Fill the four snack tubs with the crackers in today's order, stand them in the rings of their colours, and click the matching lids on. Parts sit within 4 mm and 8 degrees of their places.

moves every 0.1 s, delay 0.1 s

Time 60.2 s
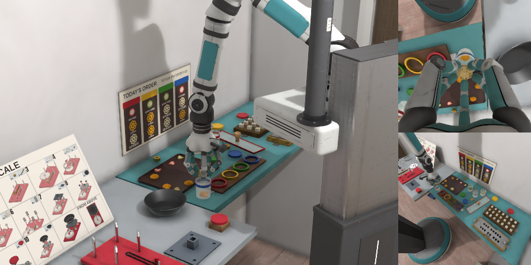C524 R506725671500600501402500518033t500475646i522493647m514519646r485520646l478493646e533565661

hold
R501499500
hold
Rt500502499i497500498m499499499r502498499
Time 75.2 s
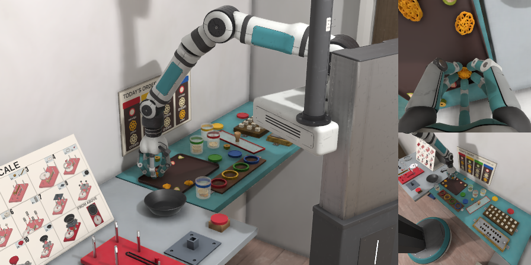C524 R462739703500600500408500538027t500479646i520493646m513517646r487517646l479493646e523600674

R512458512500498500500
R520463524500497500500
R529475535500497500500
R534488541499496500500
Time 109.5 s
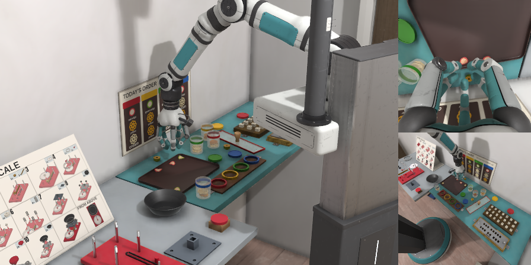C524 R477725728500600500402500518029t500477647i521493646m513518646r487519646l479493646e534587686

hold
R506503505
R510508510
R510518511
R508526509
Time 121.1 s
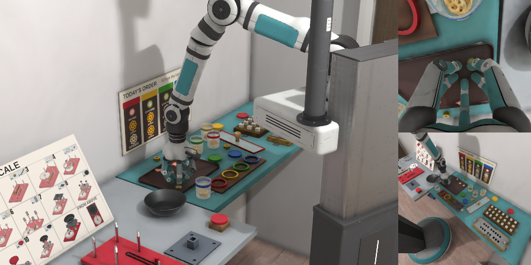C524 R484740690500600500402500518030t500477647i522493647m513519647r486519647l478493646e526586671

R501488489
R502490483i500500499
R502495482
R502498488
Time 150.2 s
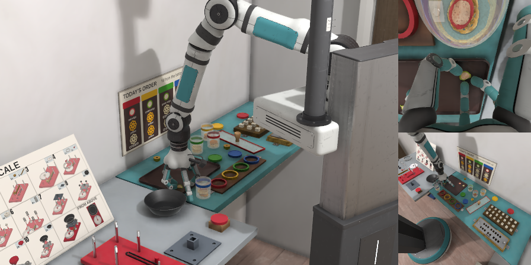C524 R485745684500600500400500498025t500479632i613463629m512517633r488517633l387464629e523589668

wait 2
Rt500503500m498497500r502497500
Rt500505500m497496500r503496500
Rm497496500r503496500
Rt500502500m499498500r501499500
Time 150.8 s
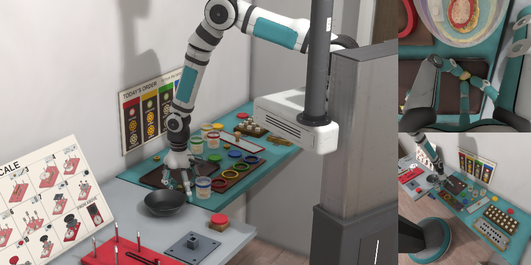C524 R485745684500600500400500498021t500482632i613463629m511515633r489515633l387464629e523589668

Rt500501499i498501502m499499499r501498499l502500502
Ri495502505m499499498r501498498l505502505
Rt500502498i494502505m498498498r502497498l506502505
Rt500502499i494502505m499498499r501498499
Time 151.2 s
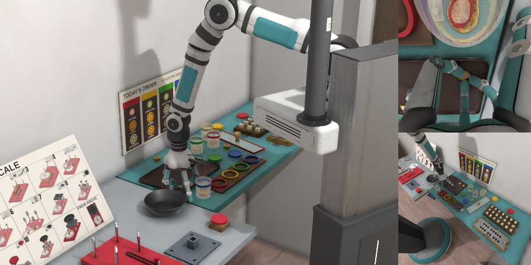C524 R485745684500600500400500498017t500483632i610464632m510513632r490513632l390464632e523589668

Ri497501502
Ri496501503l504501503
Ri496501503l505501503
R502494499
R502483500
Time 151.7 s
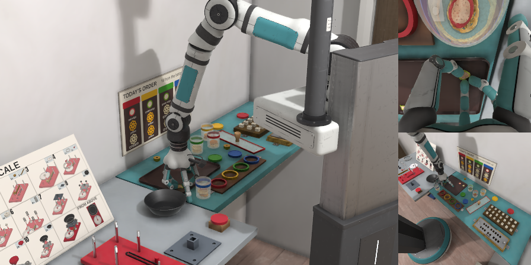C524 R485745684500600500400500498017t500484632i603466637m509513632r491513633l397466637e523588668

R502470504500499500500
R503459510500497500500
R505458522500496500500
R508467537500494500500i499500501l500501501
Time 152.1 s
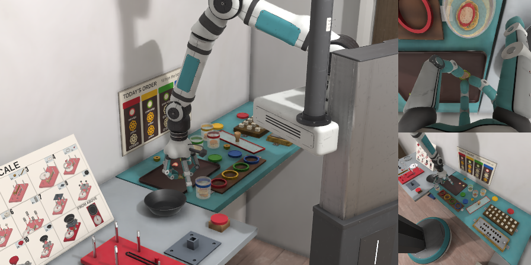C524 R486731687500600500400500495017t500483632i602467638m509513633r491513633l399467638e530576669

R510480548499493500500
R511491553500493500500
R512498554500493500500i501500499l502500501
R512500554500492500500
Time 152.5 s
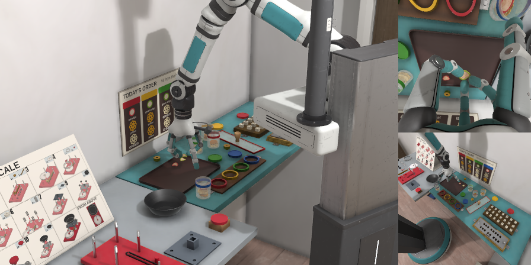C524 R490724708500600500401500485017t500483632i602467639m509513633r491513633l398467638e536575680

R512499554501492500500
R512499554501493500500i499500500
R511499554501493500500
R512500554501493500500
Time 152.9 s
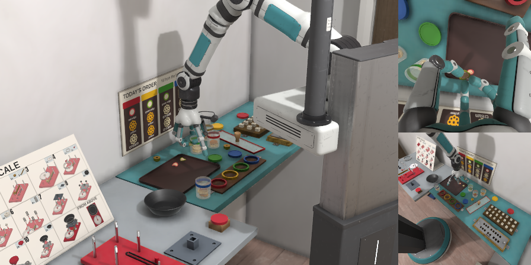C524 R495724733500600499404500474017t500484632i602467638m509513633r491513633l400467639e542582692

R511502552500494500500
R510506548500495500500
R508511536501496500500
R505514519
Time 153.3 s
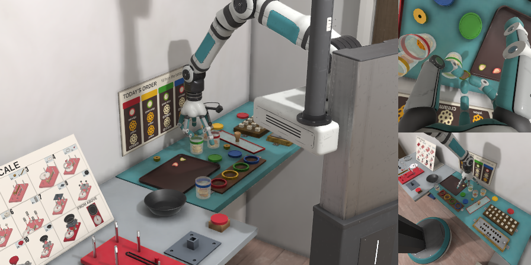C524 R498726752500600499406500466017t500484632i601467638m509513633r491513633l400467639e545590699

R502511506
R502505501
hold
R501499499
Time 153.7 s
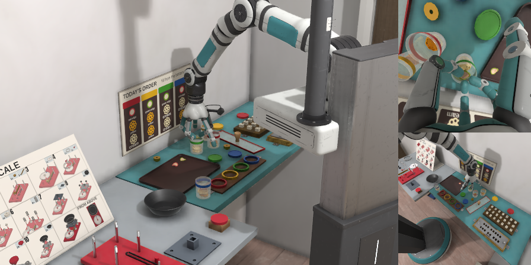C524 R500731758500600500407500464017t500484632i601467638m509513633r491513633l400467639e546596702

hold
hold
hold
Rt500501499m500499499
Rt500499500m500499500r500499500
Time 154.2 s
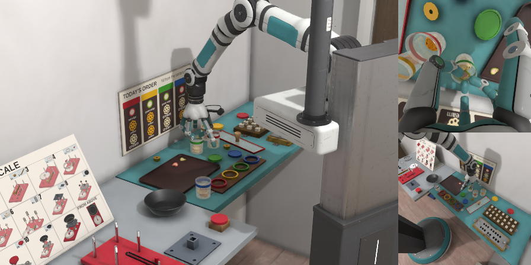C524 R499731758500600500407500464017t500483632i601467638m509513633r491513633l400467639e546596702

Rm500501500r500501500
Rt500499500m501501500r499501500
Rt500498500i503499498m502503500r498503500l497499498
Rt500494500i507498495m504505500r496505500l492498495
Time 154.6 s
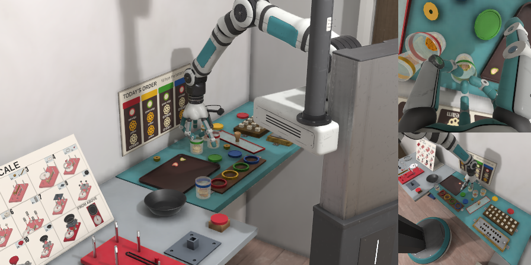C524 R499731758500600500407500464018t500482632i601467638m510514632r490513633l400467639e546596702

Rt500491500i508497494m505507500r494508500l490497493
Rt500491500i508498494m506508500r494508500l492497493
Ri506498495l495498495
Rl497499497
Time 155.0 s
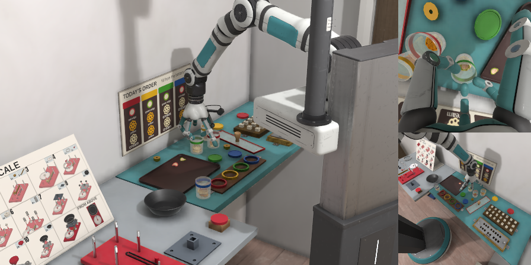C524 R499731758500600500407500464038t500472632i610464631m516522632r484522632l391464633e546596702

Rl498500498
hold
Ri501500499l497499498
Rl495498495
Rl494498495
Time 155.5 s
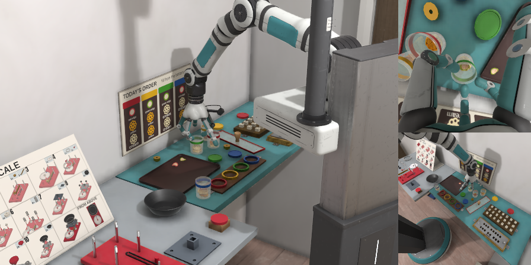C524 R499731758500600500407500464041t500472632i612463629m517523632r483523633l390464632e546596702

Rl497499497
hold
R501494499t500504500m498497500r502497500
R499484497t500505500m497496500r503496500
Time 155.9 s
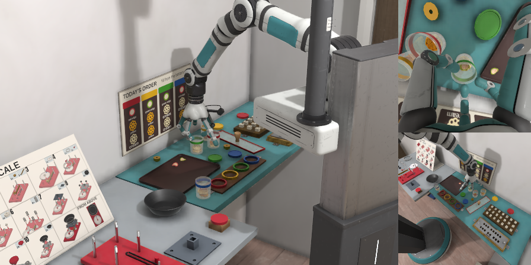C524 R499730757500600500407500464041t500472632i613463629m517523632r483523633l389464631e546596702

R492479487500495500500
R483480471500485500500t500501500m499499500r501499500
R475486460500477500500t500502499i496501504m499499499r501498499l500500499
R472493455500475500500t500499500i501500500m500499500r501500500l497499497
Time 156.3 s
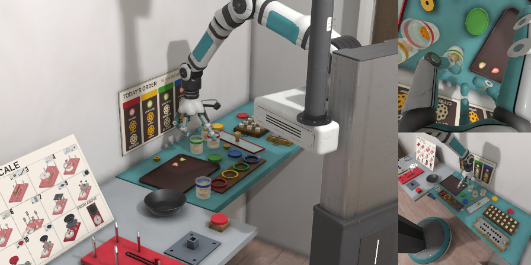C524 R494723749500600500413500450033t500476632i613463629m514520632r486520633l390464632e544588698

R472500455500476500500t500501499i498501502m499498499r501498499l498499498
R473506457499476500500i497501502l499500499
R479511467499481500500i496501503r501498499l501500501
R489515481t500499501i504499496m500501501r500500501l496499496
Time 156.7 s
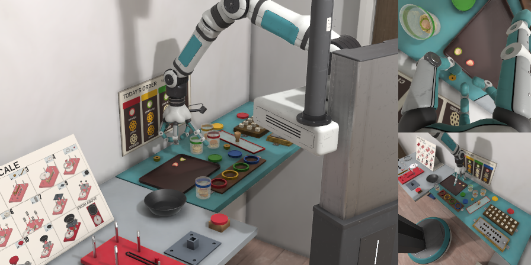C524 R481724730501600500437500422030t500477631i608465634m514518632r487518632l392465634e536586688

R496513492500498501500t500501500i505498496m499499500r501499500l496499497
Rt500500501i505498496m500500501r500501501
R501501499i504499497l496499496
Ri503499497
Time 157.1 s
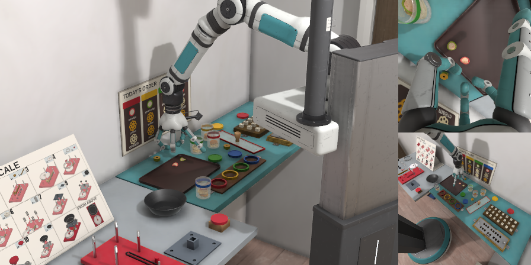C524 R479728727500600500440500420029t500477632i610464632m513518632r487518632l390464632e533589686

hold
hold
R503506500500503500500
R504514499500506500500
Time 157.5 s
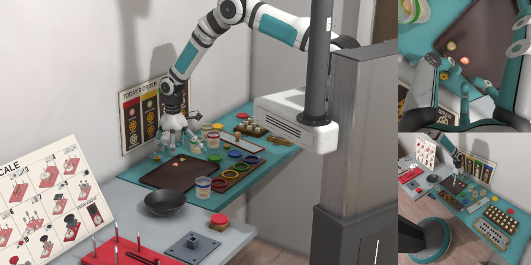C524 R479729727500600500440500420030t500477632i612464630m514518633r487518633l387464629e533589686

R503523499500506500500
R502527500500506500500
R502523500500506501500
R502517500500506501500
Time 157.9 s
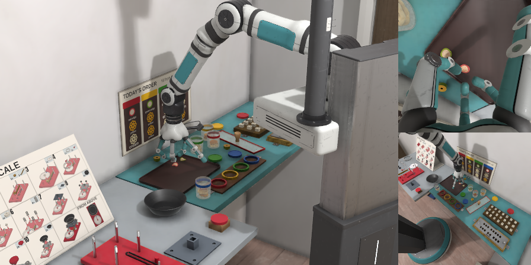C524 R480740727501600500432500426030t500477632i612464629m514518633r487518633l387464629e532597688

R502512500
R501509500
R501504500
hold
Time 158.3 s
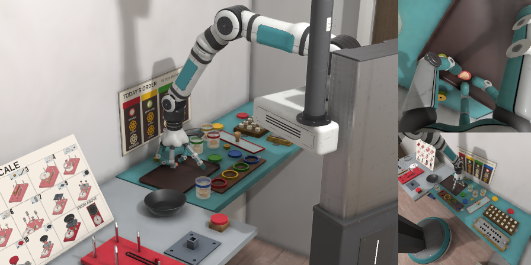C524 R480745727500600500429500429030t500477632i612464629m514518633r487518633l387464629e531602688

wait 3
Rt500503500m498497500r502497500
Rt500505500m497496500r503496500
Rm497496500r503496500
Rt500504500m497496500r503496500
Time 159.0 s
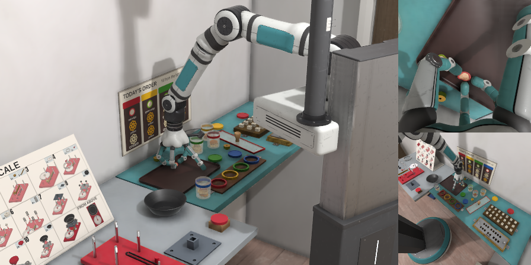C524 R480745727500600500429500429023t500480632i612464629m512516633r489516633l387464629e531602688

Rt500504500m497496500r503496500
Rt500501499m499499499r501499499l501500501
Rt500502498i496501504m499499498r501498498l504501504
Ri494502505l505502505
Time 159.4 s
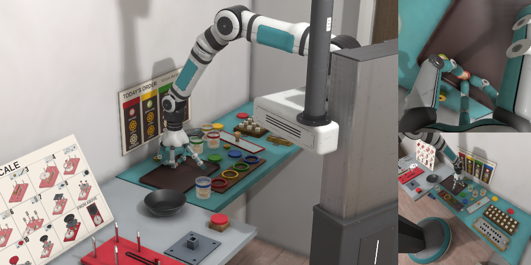C524 R480745727500600500429500429019t500482633i612464629m510514633r490514633l388464629e531602688

Rt500503498i494502505m498498499r501497498l506502505
hold
Ri495502503r501498499l503501502
Ri495502503m499499500l504501503
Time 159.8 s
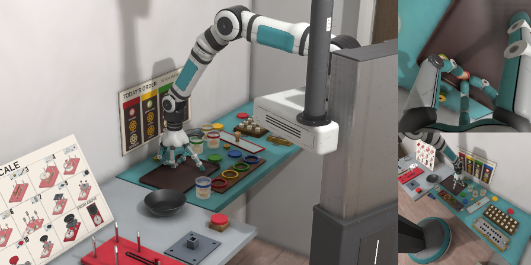C524 R480745727500600500429500429019t500482632i606466635m510514632r490514632l394466635e531602688

hold
R501495499
R501485499
R503472502500503500500
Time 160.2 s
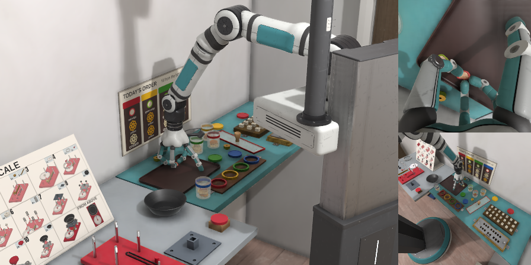C524 R480744727500600500429500429018t500482632i602467637m510514633r490514633l397467637e531602688

R506460507500509500500
R513459515500515500500
R522466526500520500500
R529478534500522500500
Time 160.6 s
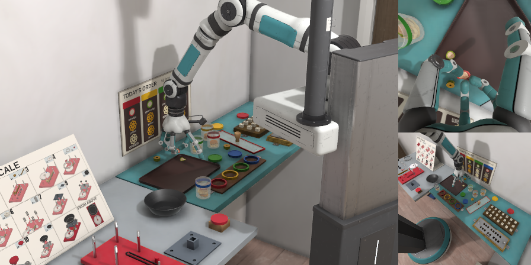C524 R483730730500600500421500439018t500482632i601467638m510514633r490514633l397467638e535590688

R533489538500523500500i500500501m499498498l501500501
R534496540500523500500
R534498540500522500500
R534500540500522500500l499500499
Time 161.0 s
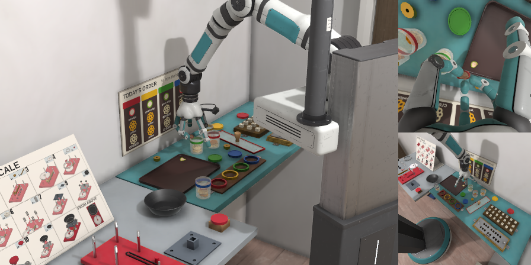C524 R498724749499600500404499473018t500482632i602467638m510514633r490514633l398467638e546586698

R534500540500523500500
R533503538500521499500
R530507534501517499500m499498499l501500500
R522512524501511500500
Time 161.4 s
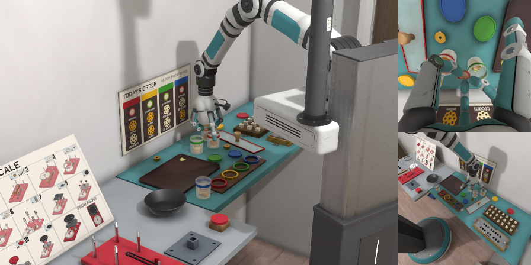C524 R512725766500600499400500506018t500482632i602467638m510514633r490514633l397467637e554592707

R511513513
R504510504
R502505500
R501501499500500500500
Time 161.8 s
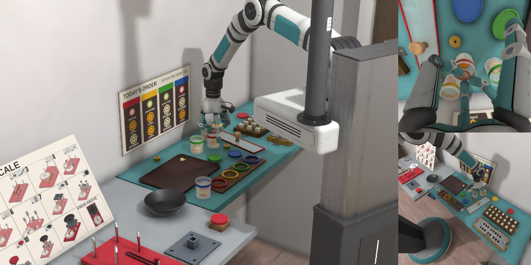C524 R516730771500600500401500512018t500482632i602467638m510514633r490514633l399467638e555596709

hold
R501499500
hold
Ri499500500r500497499l501501501
hold
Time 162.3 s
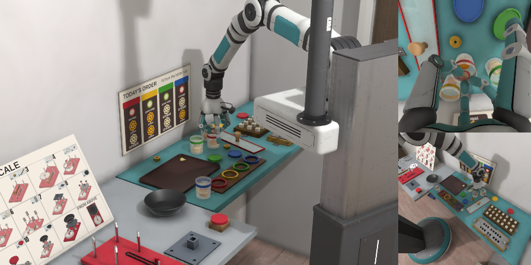C524 R516731771500600500401500512018t500482632i602467638m510514633r490514633l399467638e555597709

hold
Rt500501499m499499499r501499499
Rt500499500i501500500m499500500r501500500l499499499
Rm500501500r500501500
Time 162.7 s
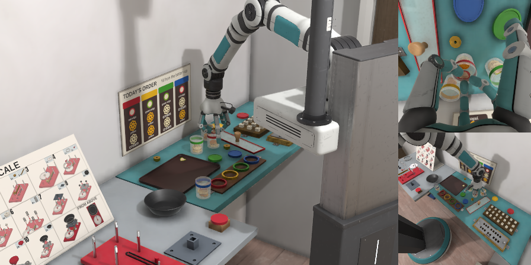C524 R516731771500600500401500512019t500482632i600467639m510514633r489513633l400468639e555597709

Rt500499500m501501500
Rt500497500i503499498m503503500r498503500l497499498
Rt500494500i507498495m504506500r496506500l493498495
Rt500491500i508497493m506508500r494508500l492498494
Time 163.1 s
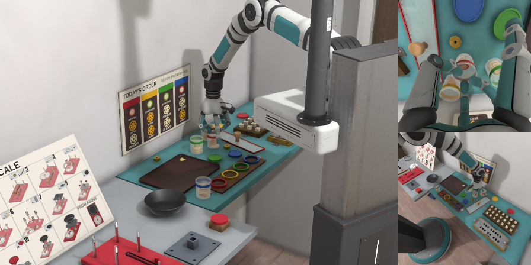C524 R516731771500600500401500512022t500480632i603467638m511515633r489515633l398466637e555597709

Ri507497493m505507500r495507500l492498494
Rl494498495
hold
Ri504499497
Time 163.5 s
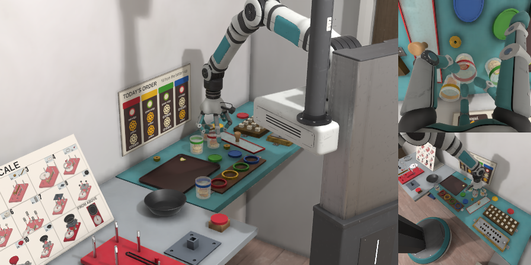C524 R516731771500600500401500512039t500472632i607465634m516522633r484522633l389464631e555597709

hold
hold
Ri503499497
hold
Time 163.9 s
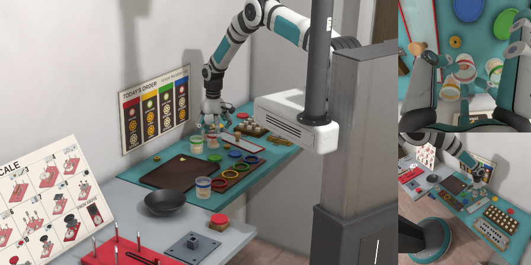C524 R516731771500600500401500512041t500472632i611464631m517523633r483523633l388463630e555597709

hold
R500490498t500504500m498497500r502497500
R497481494500499500500t500505500i501500499m497496500r503496500
R487478484500493500500m497496500r503496500
R477482472500485500500t500504501m497496500r503496500
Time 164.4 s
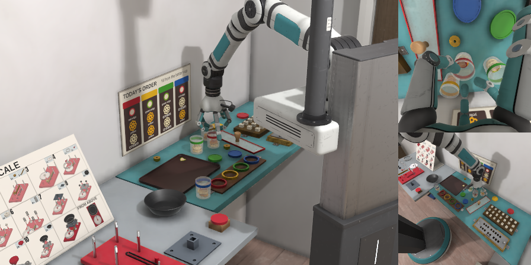C524 R515727770500600500401500512036t500475632i612463630m516521633r485521633l388463630e555593708

R470488465500478500500t500504501m497496500r503496500
R468494462500474500500t500499500m500499500r501499500
R468498461500472500500t500502498i497501502m498498498r502498498l502501502
R468501461500472500500t500502500i500499500m499499500r501499500l499500500
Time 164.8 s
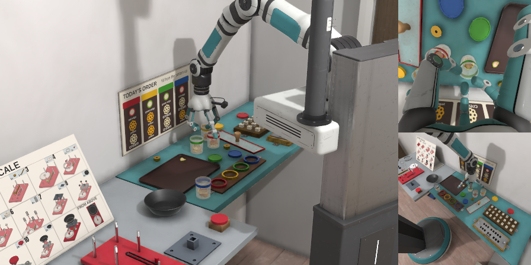C524 R503722756500600500402500481026t500479633i613463629m513517633r488517633l388463629e548586700

R470505463500476501500t500503499i499500501m499498499r501498499l501500501
R473509468499482501500i497501503m499499499l503501503
R483513479499490500500t500500501i501500500m500500501r500500501l500500499
R493514491t500500501m500500501r500500501
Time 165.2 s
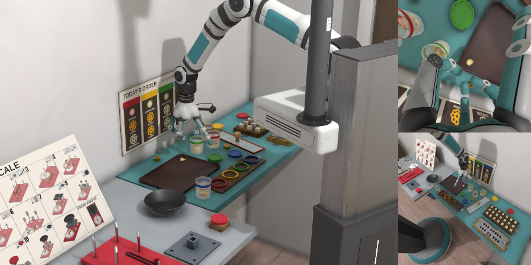C524 R488725739500600500416500446023t500481632i611464631m512516632r489515632l389464631e539588692

R499509497l497499497
hold
hold
Rl496499496
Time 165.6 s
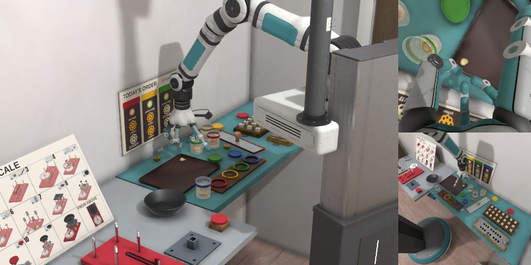C524 R487729738500600500416500445023t500480633i612463630m512516633r488516633l390464632e538590692

Rl497499497
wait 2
R501506500
R501515500
R501523501
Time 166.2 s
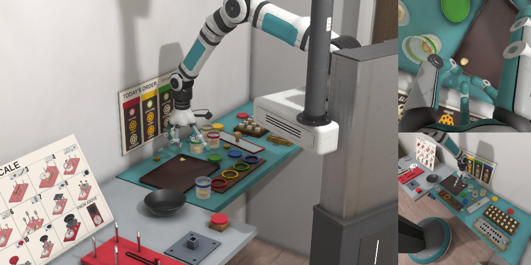C524 R487731738500600500416500445023t500480633i612463630m512516633r488516633l389464631e538593693

R501527500
R501524500
R501518499
R502512499
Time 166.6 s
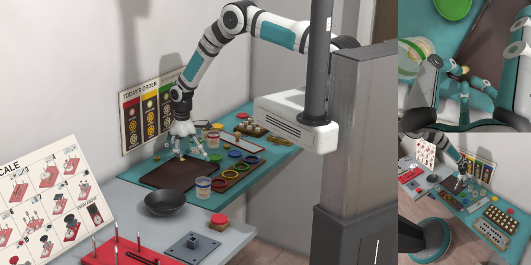C524 R487742738500600499416500445023t500480633i612463630m512516633r488516633l389464631e536602694

R501508500
R501505500
hold
hold
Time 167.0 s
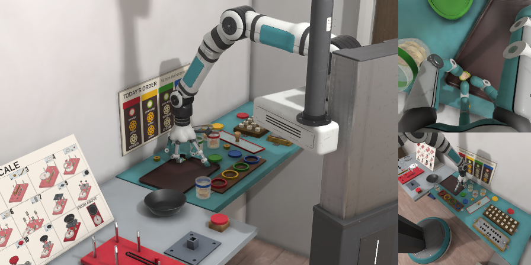C524 R487745738500600500416500445023t500481632i612463630m512516633r488516633l389464631e536604694

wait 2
Rt500503501m498497500r503497500l499499498
Rt500504501m497496500r503496500
Rt500504501m497496500
Rt500501498i500501500m499498498r501498498l498500498
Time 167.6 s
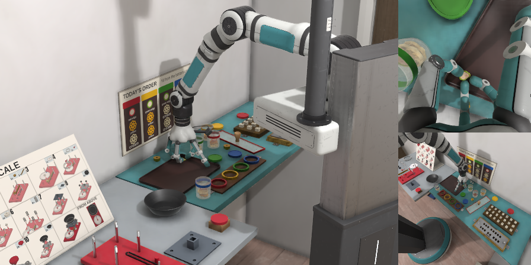C524 R487745738500600500416500445018t500483633i612463630m510514633r490514633l390464632e536604694

Rt500501498i497501502m499499498l499500500
Ri496501503l501501501
Ri497501502
Rl503501502
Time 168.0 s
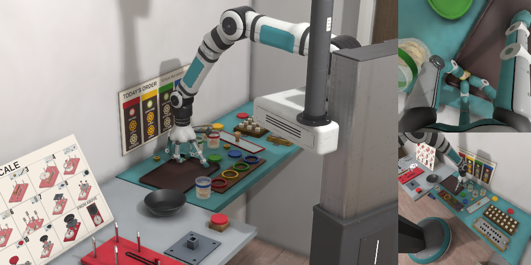C524 R487745738500600500416500445017t500484632i607465635m510513632r490513632l392465633e536604694

Rl503501502
R502494500i503499498l504501503
R501485500l504501503
R502472502500501501500
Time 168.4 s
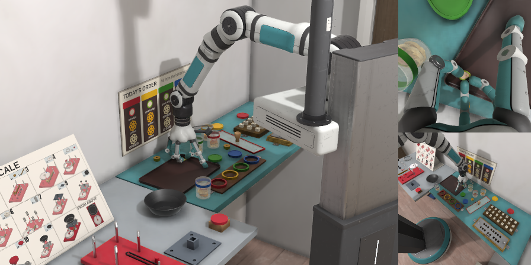C524 R487744738500600500416500445017t500484632i604467637m510514632r490513632l396466636e536601694

R505461507500502500500
R509459517500503500500
R515466529500505500500
R519477540500506500500
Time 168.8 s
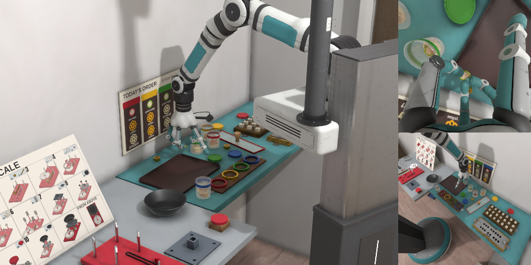C524 R489730742500600500415500448017t500484632i606466636m510514632r490513632l398467638e539592694

R521489546500505500500
R523496547500505500500
R523499547500505500500
R523499547500505500500
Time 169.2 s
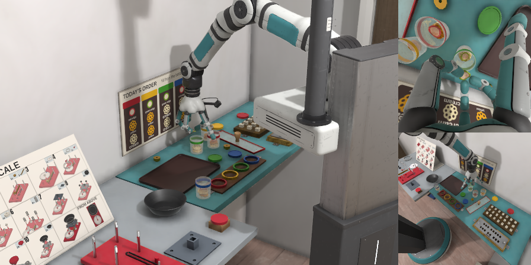C524 R497724761500600500411499455017t500484632i606466636m510514632r490513632l398467638e547594702

R523500546500505500500
R521503544501505500500
R519508540501504500500
R514512529501503500500
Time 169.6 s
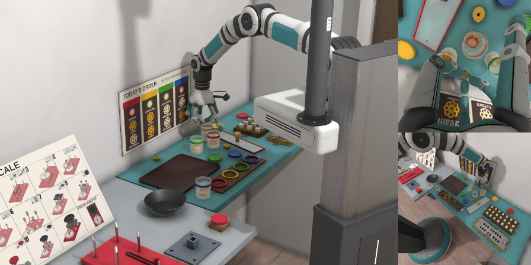C524 R506725782500600499408499462017t500484632i606466636m510514632r490513632l398467638e553606710

R508514515
R504510504
R502504500m500498499r501499500l501501501
hold
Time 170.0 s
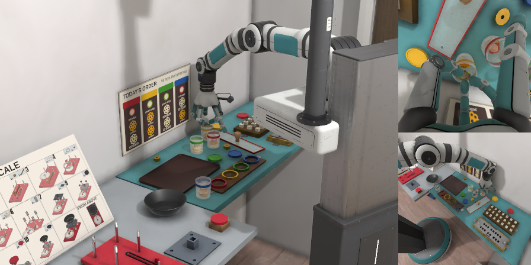C524 R510730790500600500407500464017t500484632i606466636m510514632r490513632l398467638e556620712

hold
hold
Rt500502499i500500499m499499499
hold
